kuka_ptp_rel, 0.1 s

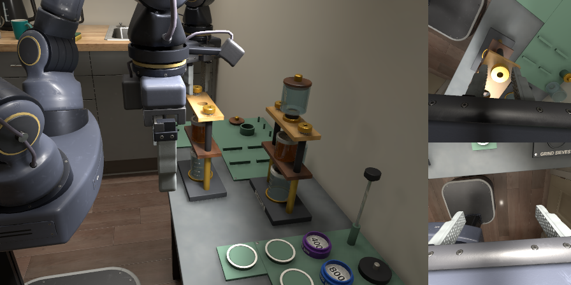R joints -46 -13 -48 118 -31 73 9, 303 -321 272, 0 0 -100, 0 -100 0, 110. L joints -33 28 -7 100 -17 62 152, 420 64 236, 0 0 -100, 89 45 0, 37. Torso joints 530. Base. Camera 276 -710 503, 22 86 -47, 97 -22 4

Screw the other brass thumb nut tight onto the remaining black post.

R: PTP_REL {A1 0.01, A2 -0.06, A3 0.04, A4 0.03, A5 -0.04, A6 0.03, A7 0.04}
L: GRIP(18.9)
